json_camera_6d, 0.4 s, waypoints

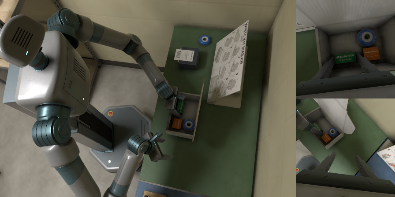R 92 253 1281, 52 23 82, 40 79 -47, 82. L 190 51 1529, 41 38 83, -24 92 -31, 90. Camera 1483, -17 -35 -92
{"right": {"position": [0.092, 0.253, 1.281], "rotation": [0.754, -0.575, -0.319, 0.399, 0.786, -0.472], "gripper": 0.082}, "left": {"position": [0.190, 0.051, 1.529], "rotation": [0.879, 0.070, -0.472, -0.238, 0.922, -0.305], "gripper": 0.090}}

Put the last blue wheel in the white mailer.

{"right": {"position": [0.092, 0.253, 1.281], "rotation": [0.753, -0.575, -0.319, 0.399, 0.786, -0.473], "gripper": 0.082}, "left": {"position": [0.180, 0.019, 1.463], "rotation": [0.878, 0.069, -0.473, -0.237, 0.922, -0.305], "gripper": 0.090}}
